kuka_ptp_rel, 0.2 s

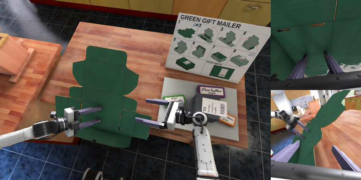R joints 62 41 -62 56 -42 75 -66, 580 -155 914, 6 94 -34, 91 -19 -38, 120. L joints 54 54 -71 118 -128 41 -35, 514 79 861, 53 -58 -62, 77 1 64, 60. Torso joints 317. Base. Camera 401 -196 1614, 36 14 -92, 23 -97 -5

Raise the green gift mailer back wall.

R: PTP_REL {A1 0.01, A2 -0.03, A3 -0.01, A4 -0.08, A5 0.00, A6 0.03, A7 -0.03}
L: PTP_REL {A1 -0.19, A2 0.09, A3 0.00, A4 0.01, A5 -0.22, A6 -0.27, A7 0.02}
